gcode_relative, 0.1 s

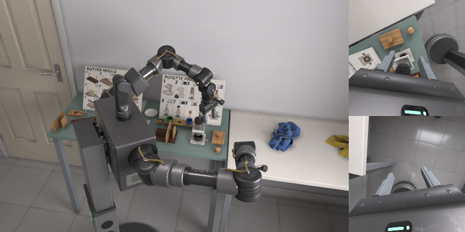R 540 -343 153, 30 -6 -95, -17 -99 1, 72. L 592 141 215, 11 -11 -99, -94 -34 -7, 62. Base. Camera -226 -1092 1368, 34 71 -61, 91 -42 1

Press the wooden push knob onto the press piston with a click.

T2 G91 G1 X2.3 Y-7.1 Z-5.3 A-0.9 B-0.5 C4.0 S62.0
